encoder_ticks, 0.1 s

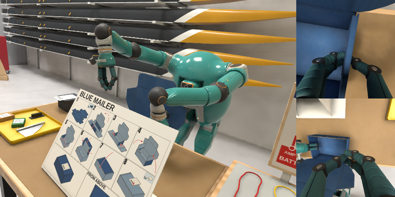R joints 119 36 -56 31 -93 104 -70, 674 -144 238, -1 19 -98, 5 -98 -19, 0, tips 0 -6 143, 12 4 146, -12 2 146. L joints 101 28 -55 38 -104 102 122, 626 124 35, -21 -1 -98, -5 100 0, 3, tips 0 11 144, 12 -7 143, -12 -10 145. Torso joints 400. Base. Camera 1250 510 465, -77 -57 -29, -62 78 10
3403,2459,1414,2405,994,3233,1257,0,0,-6,143,12,4,146,-12,2,146,3194,2363,1427,2479,867,3204,3441,3,0,11,144,12,-7,143,-12,-10,145,400,0,0,2048

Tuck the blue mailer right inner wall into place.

3405,2455,1413,2395,993,3231,1252,0,0,-8,144,12,4,146,-12,3,146,3198,2341,1418,2430,861,3190,3414,0,0,-14,129,12,13,133,-12,9,136,400,0,0,2048
